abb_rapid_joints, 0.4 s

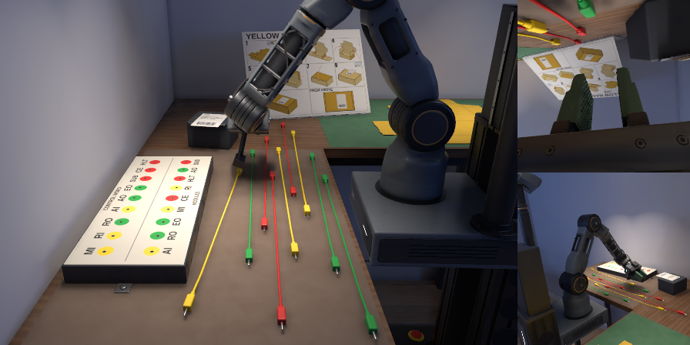R joints -4 22 122 -70 70 -37, 437 -140 89, 1 -89 -47, 100 0 2, 28. Torso joints 437. Base. Camera 373 971 442, 4 -92 -40, -100 -4 0
MoveAbsJ [-4.1,21.9,122.3,-70.2,69.8,-37.2], vmax, fine, tool0;
g_MoveTo 28.5;
Set_torso [437.1];
Set_base [0.0,0.0,0.0];

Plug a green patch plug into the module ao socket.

MoveAbsJ [-2.8,24.9,123.2,-74.3,67.5,-33.4], vmax, fine, tool0;
